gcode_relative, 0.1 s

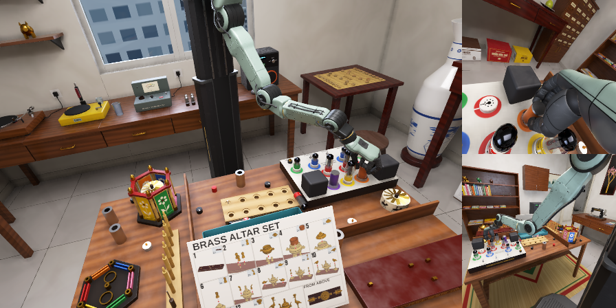R 769 167 119, -1 15 -99, 94 34 4, 29, tips 21 30 149, 31 79 150, 8 77 150, -13 52 67. Base. Camera 1174 -711 818, -71 42 -56, 56 82 -10

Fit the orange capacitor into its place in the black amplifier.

G91 G1 X-0.3 Y0.1 Z4.3 A0.0 B0.0 C0.0 S31.1
M100 (thumb) 0.0 -2.6 -0.1
M100 (index) 0.0 2.6 0.0
M100 (middle) 0.0 2.7 0.0
